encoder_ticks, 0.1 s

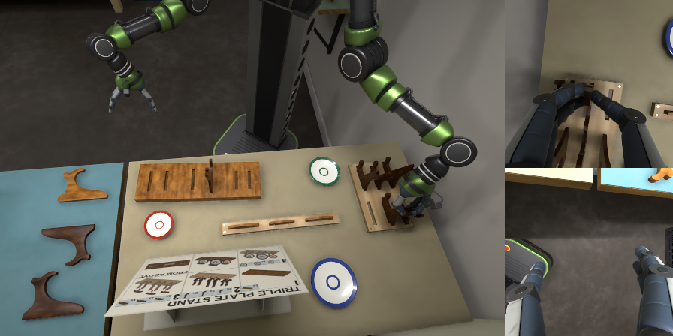R joints 16 2 89 25 -108 30, 487 -281 949, 33 -1 -94, 64 -73 23, 126, tips 0 -75 146, 12 74 147, -12 74 147. L joints 69 19 70 38 -91 53, 351 702 978, 20 31 -93, 64 -76 -12, 3, tips 0 10 145, 12 -10 147, -12 -10 147. Torso joints 838. Base. Camera 836 407 1759, -41 -21 -89, -52 86 4
2235,2069,3066,2330,823,2387,126,0,-75,146,12,74,147,-12,74,147,2831,2262,2848,2481,1010,2649,3,0,10,145,12,-10,147,-12,-10,147,838,0,0,2048

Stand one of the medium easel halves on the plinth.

2236,2069,3066,2330,823,2387,126,0,-75,146,12,74,147,-12,74,147,2818,2238,2958,2487,950,2709,0,0,-20,126,12,15,133,-12,15,133,838,0,0,2048
